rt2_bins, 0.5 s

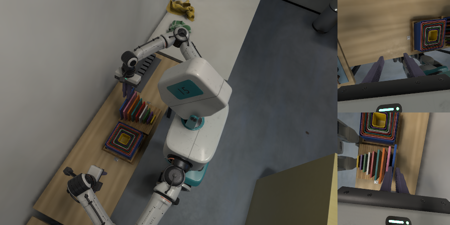R 458 -100 1051, 0 25 -97, 100 -3 -1, 11. L 345 366 1088, 0 -21 -98, 0 -98 21, 64. Base. Camera 94 427 2172, 9 -43 -90, -91 -39 10

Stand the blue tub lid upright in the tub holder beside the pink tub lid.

0 127 68 164 128 129 128 153 128 128 128 128 128 128 1 128 128 128
